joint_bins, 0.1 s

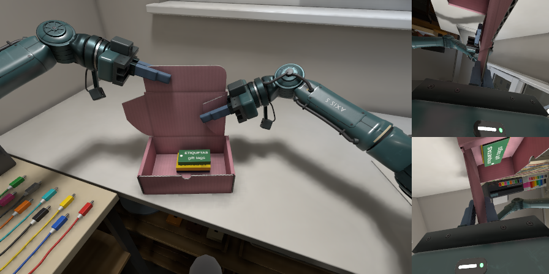R joints 69 31 -61 80 -60 61 -57, 537 0 142, -2 91 -42, -100 -2 0, 21. L joints 84 45 -71 81 142 -63 118, 536 90 242, 2 -94 -34, 100 2 0, 2. Torso joints 244. Base. Head 0 40. Camera 114 0 422, 77 0 -64, 0 -100 0

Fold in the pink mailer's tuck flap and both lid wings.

128 128 128 128 128 128 128 1 125 132 131 136 123 135 118 0 128 128 128 128 128 128
